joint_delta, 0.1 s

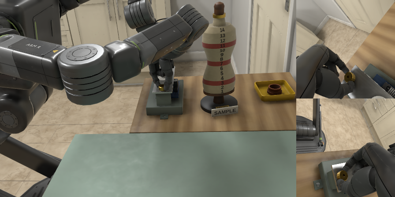R joints 94 30 -83 83 122 -90 -84, 465 -83 97, 0 0 -100, -74 68 0, 7, tips 15 31 124, 15 63 125, 7 44 71, -10 40 63, -21 39 57. L joints 116 11 -110 102 88 -105 154, 465 74 98, 0 1 -100, -38 -93 -1, 8, tips 15 -30 124, 15 -63 125, 6 -44 72, -10 -40 64, -21 -39 57. Torso joints 185. Base. Camera 559 -919 518, -15 86 -48, 99 11 -10

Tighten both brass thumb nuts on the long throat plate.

R498504501504499510514493t501513496i502486495m500500498r500500498l500501498 L502503498509491507486492t501486496i502512496m500500497r500500497l500500499 B500500500
